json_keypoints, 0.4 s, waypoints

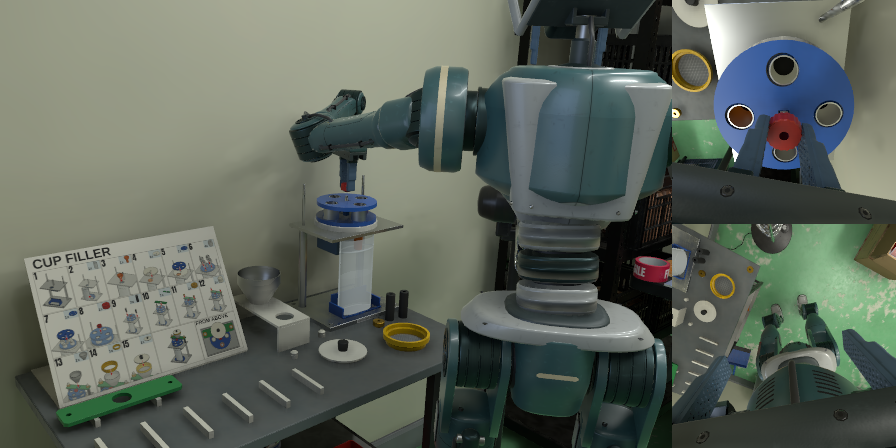R 288 -12 674, 0 0 -100, 0 -100 0, 110. L 517 453 340, 0 0 -100, 82 58 1, 29. Base. Camera -1115 185 705, 95 17 -27, 19 -98 3
{"right": {"points": [287.8, -11.9, 793.8, 287.8, 53.1, 673.8, 287.8, -76.9, 673.7]}, "left": {"points": [516.4, 452.5, 459.9, 536.8, 467.0, 340.0, 496.8, 438.9, 339.7]}, "base": [0.0, 0.0, 0.000]}

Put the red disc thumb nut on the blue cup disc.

{"right": {"points": [287.9, -12.0, 793.7, 287.9, 53.1, 673.7, 287.9, -76.9, 673.7]}, "left": {"points": [516.5, 452.5, 444.9, 525.1, 458.9, 325.0, 508.5, 447.2, 324.9]}, "base": [0.1, 0.0, 0.000]}
